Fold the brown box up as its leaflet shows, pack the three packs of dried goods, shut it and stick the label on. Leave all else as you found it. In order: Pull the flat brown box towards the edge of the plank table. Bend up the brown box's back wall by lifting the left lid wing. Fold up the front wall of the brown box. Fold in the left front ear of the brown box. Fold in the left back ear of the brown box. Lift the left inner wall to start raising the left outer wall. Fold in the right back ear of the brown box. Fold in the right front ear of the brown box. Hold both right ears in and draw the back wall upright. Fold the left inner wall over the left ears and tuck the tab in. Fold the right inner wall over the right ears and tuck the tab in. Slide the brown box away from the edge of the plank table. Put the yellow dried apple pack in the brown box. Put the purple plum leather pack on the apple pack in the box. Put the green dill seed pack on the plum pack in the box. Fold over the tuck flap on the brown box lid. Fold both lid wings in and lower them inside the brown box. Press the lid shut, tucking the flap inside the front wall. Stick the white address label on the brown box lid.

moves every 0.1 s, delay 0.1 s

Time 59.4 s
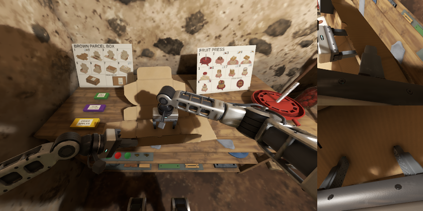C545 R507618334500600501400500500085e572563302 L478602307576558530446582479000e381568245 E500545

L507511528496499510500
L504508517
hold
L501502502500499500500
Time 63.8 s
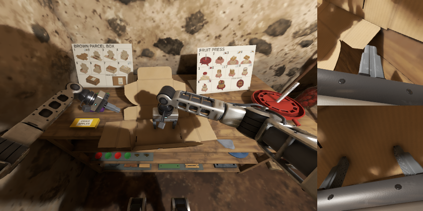C545 R507618334500600501400500500085e572563301 L446609356574567505433574496000e399569282 E500545

L523500494
L510483475500500501500
L508479466e474498475
L515482466
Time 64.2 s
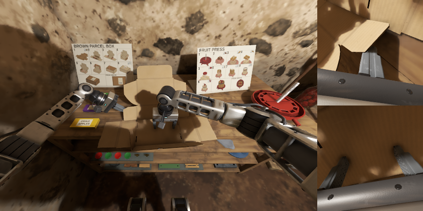C545 R507618334500600501400500500085e572563301 L455609354572569505431572496000e400571281 E500545

L526488471
L534493479499500500500
L539501492
L540508505
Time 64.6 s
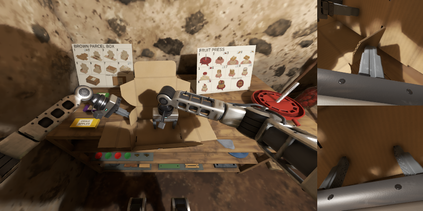C545 R507618334500600501400500500085e572563301 L465603341571570505430572495000e394572274 E500545

L535516518
L527521523
L515515516
hold
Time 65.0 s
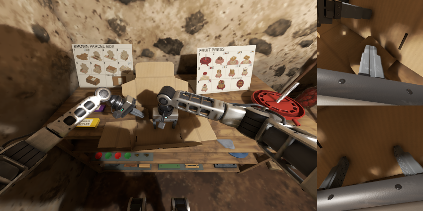C545 R507618334500600501400500500085e572563301 L480609347572570504431572495000e406576282 E500545

hold
hold
hold
hold
L499502501
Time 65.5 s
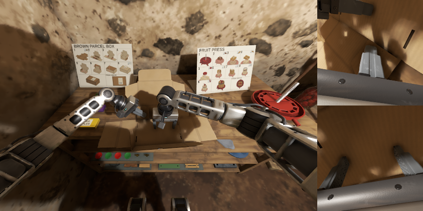C545 R507618334500600501400500500085e572563301 L482610348572569505431572495000e407576283 E500545

L499502502
hold
hold
hold
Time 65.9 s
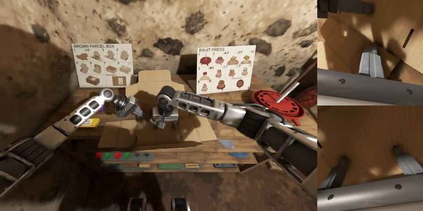C545 R507618334500600501400500500085e572563301 L481610348572569505431572495000e407576283 E500545

L490481500
L480462499500500499500
L478454495501500498500
L480457490501499496500
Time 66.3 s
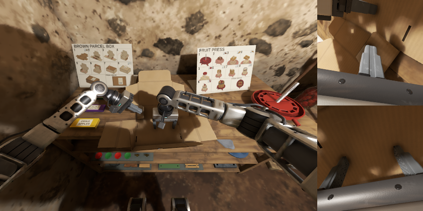C545 R507618334500600501400500500085e572563301 L476600348572569505431573495000e403573282 E500545

L475474481501496493500
L469494472501493491500
L467503467501491490500e463494443
L467505467502490490500
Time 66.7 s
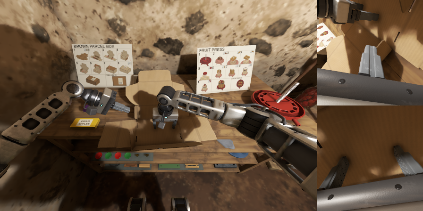C545 R507618334500600501400500500085e572563301 L464590338579560513440580492000e391571270 E500545

L470506470502491491500e471480446
L473506473501493492500e476475454
L476508475501493493500
L480510477502493493500
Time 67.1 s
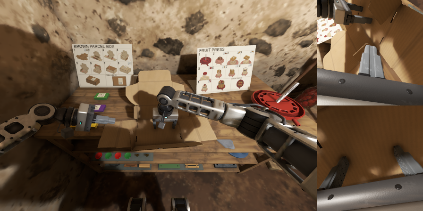C545 R507618334500600501400500500085e572563301 L450592324583549525453587487000e377562247 E500545

L483512478502493493500
L483516477502492492500e508509456
L483523472503490491500e520524446
L483530468504488491500e531528440
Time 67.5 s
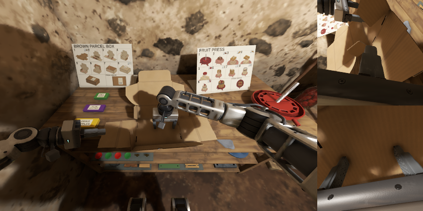C545 R507618334500600501400500500085e572563301 L442598314585538537465593486000e376559229 E500545

L483532468505487490500e538527443
L486535472505488491500e540525457
L493542483503492494500e533525479
L501543496501496497500
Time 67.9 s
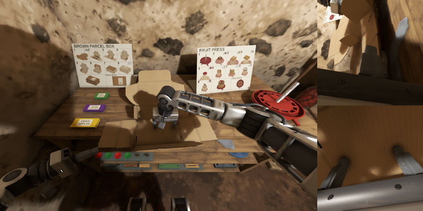C545 R507618334500600501400500500085e572563302 L435613301580523555481597488000e391571205 E500545

L505536510
L506525521
L505512528
L504498525499500501500
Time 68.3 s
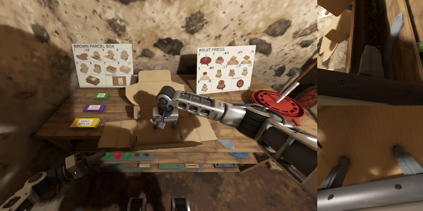C545 R507618334500600501400500500085e572563301 L437626306580521557483598488000e399581210 E500545

L501480511497500504500
L500468500495501507500e471470495
L502465500493502509500
L505465504492502511500
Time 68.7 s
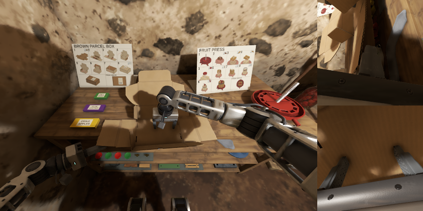C545 R507618334500600501400500500085e572563302 L438616310578530555476596483000e392577213 E500545

L507465505492502511500
L511467504494504509500
L519469503496506505500
L524470503498508503500e483468530
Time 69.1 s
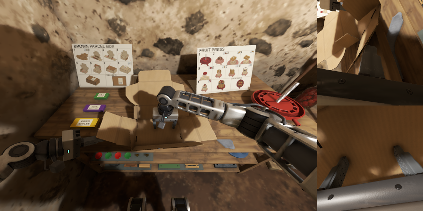C545 R507618334500600501400500500085e572563301 L442601312575547547460589476000e376556221 E500545

L526471503498509502500
L525475503498509501500
L522484502499508501500e497490526
L519491502500508500500
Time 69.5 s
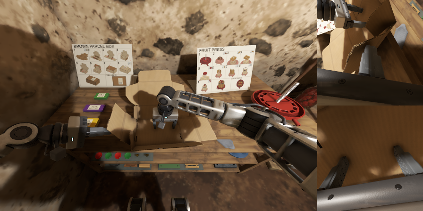C545 R507618334500600501400500500085e572563301 L453590312579550535454586479000e370543235 E500545

L518494502500508499500
L522493503500509499500e510535512
L530491503500512500500e516545520
L530490503501512500500
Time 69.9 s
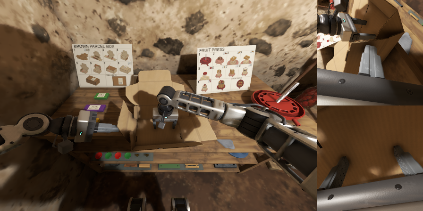C545 R507618334500600501400500500085e572563301 L463587313583550524452587485000e372551241 E500545

L517494503501507500500
hold
L500500501
hold
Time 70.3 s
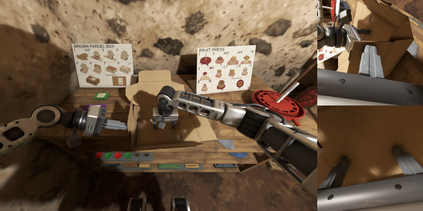C545 R507618334500600501400500500085e572563301 L469584313585550517451586490000e377561248 E500545

hold
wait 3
L482499502499500504500
R501511498499501500460 L465497502498501508500
R501511498499501500460 L465490503497502510500
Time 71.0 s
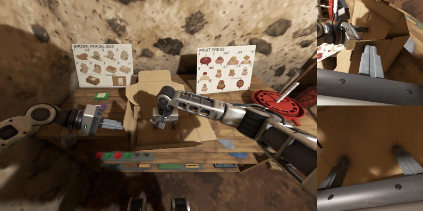C545 R507618334500600501400500500085e572563301 L463584313583554517447584490000e375558247 E500545

R501511497499501500460 L473481505497502512500
R501511497499500500460 L482472507498503513500
R500511497499500500460 L491470508498503514540
L511485511497503516540
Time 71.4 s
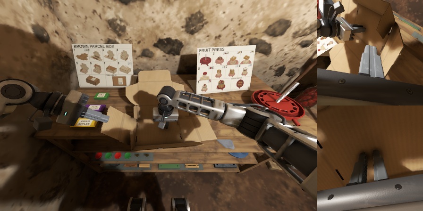C545 R507618334500600501400500500000e572563301 L453574315572569512432573490000e372549250 E500545

R501511498499500501500 L530502514497503517540
R500511498499500507500 L538508516498503518521
R501510498499500514500 L538508515498503519500
R501510498499500517500 L538508514498503519500
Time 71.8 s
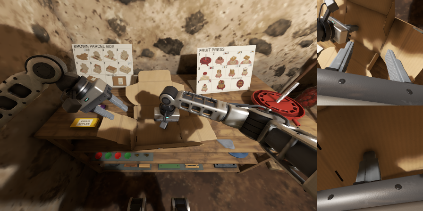C545 R507618334493600501400493501000e574564301 L466574321551586506415552491060e384557273 E500545

R501509498499500518500 L537510514498503518500
R501509498499500517500 L534517513498503518500
R501509497499500517500 L531526512498502518500e541489533
R501508497499500517500 L525536510499501517500e535492523
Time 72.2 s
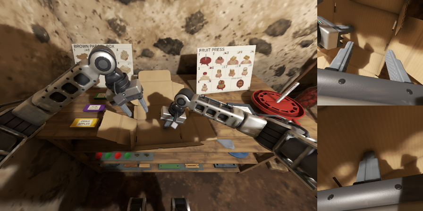C545 R507617334466594501406466500000e584568294 L481580326525597501403525493060e406557296 E500545

R501508497499500517500 L519544509499501515500e533503514
R501508497499500516500 L514549506499500512500e528511507
R501508497498500516500 L510551504499500510500
R501508497498500516500 L505551502
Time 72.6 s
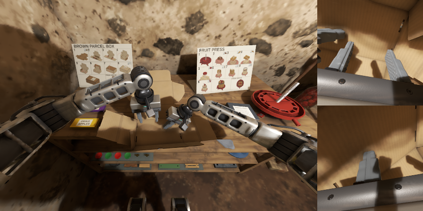C545 R507617333442581501419442500000e592571285 L489599330503600500400503493060e420557303 E500545

R502508497499500515500 L501549501500500501500
R501509497499500508500 L499538501
R501509497 L500524501
R501509497498500499500 L500512500
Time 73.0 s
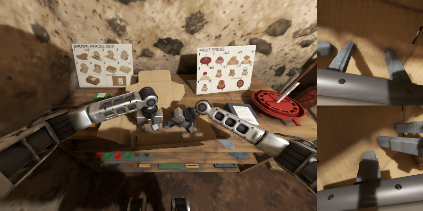C545 R508616334427569501431427499000e595575279 L490618330500600500400500494060e424565301 E500545

hold
hold
R511493498
R523479500498499498500
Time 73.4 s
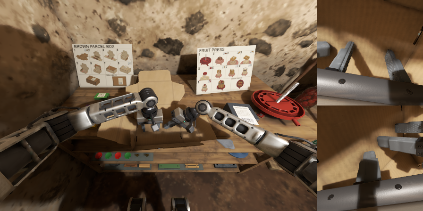C545 R508616334427568501432427500000e596575279 L490618330500600500400500494060e424565301 E500545

R535476504500498499500
R543484504500497500500
R546489505499496500500
R546491507499496500500
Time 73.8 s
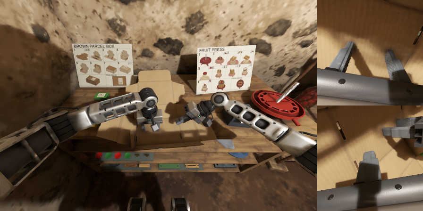C545 R525608334428570499430428498000e604569276 L490618330500600500400500494060e424565300 E500545

R545491512500497500500e513485497
R543492517500498500500
R537496527
R529500535
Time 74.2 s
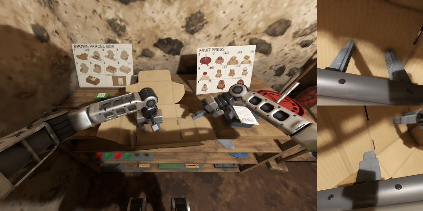C545 R545604340428570496431428495000e609563275 L490617330500600500400500494060e424565301 E500545

R515508540
R502517543
R493520538
R490519533
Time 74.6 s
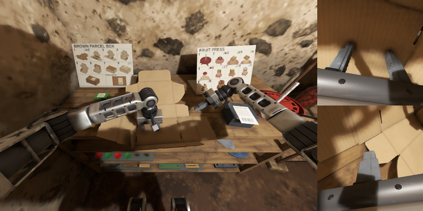C545 R550608357428569495431428495000e599563287 L490617330500600500400500494060e424565300 E500545

R486518527
R475517517
R471511505
R483497492
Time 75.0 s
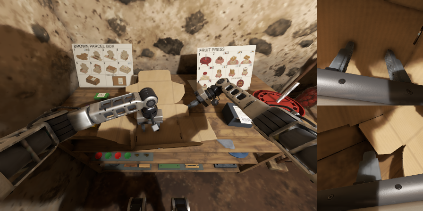C545 R541614366428569495431428495000e583561299 L490617330500600500400500494060e424565300 E500545

R496483482500500500500
R496479474e535503477
R492479470e533501476
R482482470e524502480
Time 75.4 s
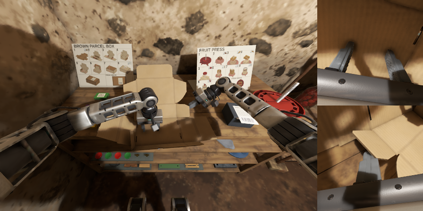C545 R538607357429570496430429495000e592564291 L490618330500600500400500494060e424565300 E500545

R472487474
R465495483
R461504495
R462515505
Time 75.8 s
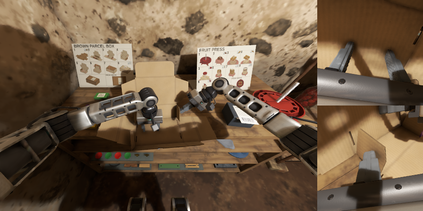C545 R525603348429570496430428495000e598565286 L490617330500600500400500494060e424565301 E500545

R468524513
R479521513
hold
R505491502
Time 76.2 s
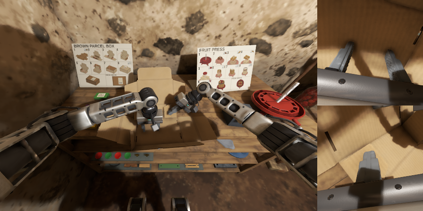C545 R514610352428570495431428495000e587569291 L490617330500600500400500494060e424565300 E500545

R517471500
R521459498500500501500
R519456496499500503500e521483496
R521467487499500503500
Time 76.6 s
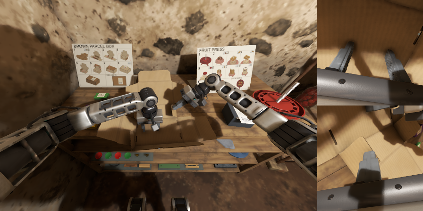C545 R520597351428569495431427495000e592565290 L490617330500600500400500494060e424565301 E500545

R526485474500500502500
R529499466500500502500
R529506463499500502500
R529508462
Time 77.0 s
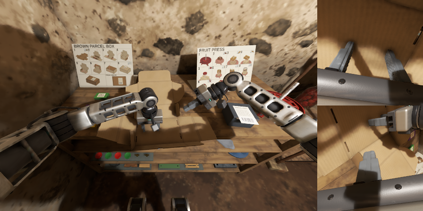C545 R532591339425566496434425495000e605562281 L490618330500600500400500494060e424565300 E500545

R529509463499499501500
R529509463
R529509463500500501500
R527511462
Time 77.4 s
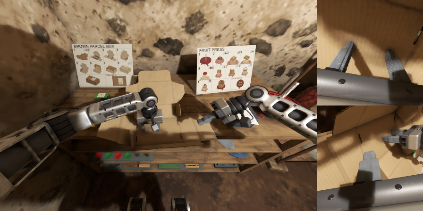C545 R544594321425565495435424495000e618558263 L490618330500600500400500494060e424565300 E500545

R524515462
R514523465499499498500
R502533468499499496500
R487532476500500496500
